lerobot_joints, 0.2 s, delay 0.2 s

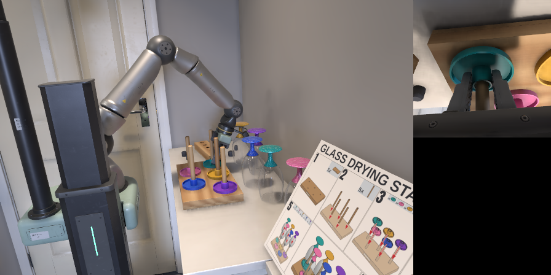R joints 65 39 -9 100 14 66 10, 211 -413 53, 1 42 -91, -100 3 0, 25. Torso joints 480. Base. Camera -923 -211 489, 95 -15 -28, -18 -98 -8
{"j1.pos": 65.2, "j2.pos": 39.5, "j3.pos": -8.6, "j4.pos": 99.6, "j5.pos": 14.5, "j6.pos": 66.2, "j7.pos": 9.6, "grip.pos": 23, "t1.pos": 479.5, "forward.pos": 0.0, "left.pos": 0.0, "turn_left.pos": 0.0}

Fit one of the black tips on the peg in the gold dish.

{"j1.pos": 65.1, "j2.pos": 39.2, "j3.pos": -8.7, "j4.pos": 99.6, "j5.pos": 14.4, "j6.pos": 66.5, "j7.pos": 9.7, "grip.pos": 38, "t1.pos": 479.6, "forward.pos": 0.0, "left.pos": 0.0, "turn_left.pos": 0.0}
